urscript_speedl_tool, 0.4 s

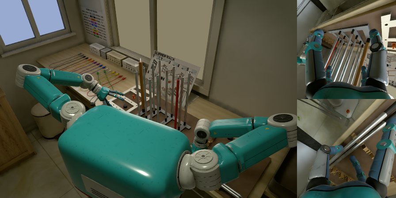R 199 860 617, -6 100 -5, 71 8 70, 28, tips 0 -20 123, 97 0 108, 0 20 123, -95 0 110. L -211 755 957, 74 66 -14, -56 72 41, 126, tips 0 73 123, 73 0 123, 0 -73 123, -73 0 123. Base. Camera 946, -2 61 80, 100 3 0

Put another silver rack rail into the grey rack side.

speedl(in_tool([-0.006, 0.000, 0.052, 0.00, 0.00, 0.00]), a=5) # right
rq_move(200) # right
set_thumb([0.000, 0.000, 0.000]) # right
set_index([0.000, 0.000, 0.000]) # right
set_middle([0.000, 0.000, 0.000]) # right
set_ring([0.000, 0.000, 0.000]) # right
speedl(in_tool([0.000, 0.000, 0.000, 0.00, 0.00, 0.00]), a=5) # left
rq_move(0) # left
set_thumb([0.000, 0.000, 0.000]) # left
set_index([0.000, 0.000, 0.000]) # left
set_middle([0.000, 0.000, 0.000]) # left
set_ring([0.000, 0.000, 0.000]) # left
set_base([0.000, 0.000, 0.000])
